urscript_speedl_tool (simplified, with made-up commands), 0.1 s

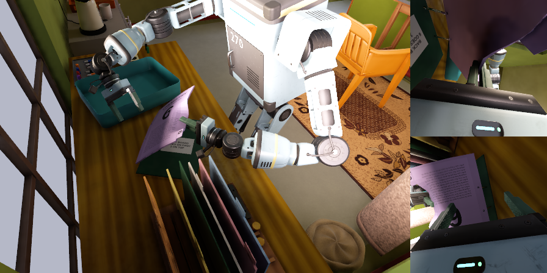R -278 659 736, 47 74 -48, -79 59 14, 110. L -65 639 676, -83 -1 55, 1 -100 -1, 5. Base. Camera 813, 2 73 68, 100 -2 0

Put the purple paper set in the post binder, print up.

right: speedl(in_tool([0.000, 0.000, 0.000, 0.00, 0.00, 0.00]), a=5)
right: rq_move(0)
left: speedl(in_tool([-0.020, -0.051, -0.044, 0.00, 0.00, 0.00]), a=5)
left: rq_move(255)
set_base([0.000, 0.000, 0.00])
